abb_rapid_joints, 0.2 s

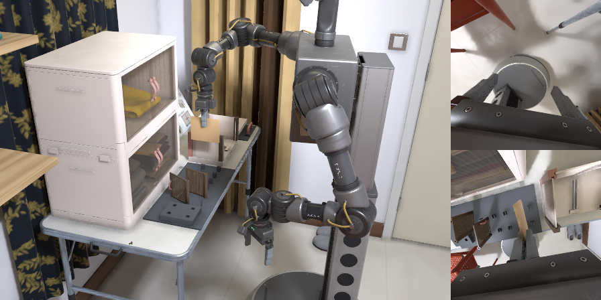R joints 95 40 -111 105 -72 -1 -18, 502 -293 241, 0 1 -100, -13 -99 -1, 4. L joints -29 9 -17 118 2 -87 58, 209 210 -10, 0 -1 -100, 65 -76 1, 110. Torso joints 800. Base. Camera 122 1481 1006, 14 -89 -44, -99 -17 2
T_ROB_R: MoveAbsJ [94.5,39.9,-110.5,104.7,-71.6,-0.9,-18.4], vmax, fine, tool0;
T_ROB_R: g_MoveTo 4.0;
T_ROB_L: MoveAbsJ [-28.6,8.9,-16.8,117.6,2.1,-87.4,57.6], vmax, fine, tool0;
T_ROB_L: g_MoveTo 110.0;
Set_torso [800.2];
Set_base [0.0,0.0,0.0];

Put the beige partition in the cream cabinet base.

T_ROB_R: MoveAbsJ [97.0,46.4,-112.6,103.0,-71.6,1.0,-26.6], vmax, fine, tool0;
T_ROB_R: g_MoveTo 0.1;
T_ROB_L: MoveAbsJ [-28.7,9.0,-16.9,118.3,2.1,-88.0,57.7], vmax, fine, tool0;
Set_torso [796.7];
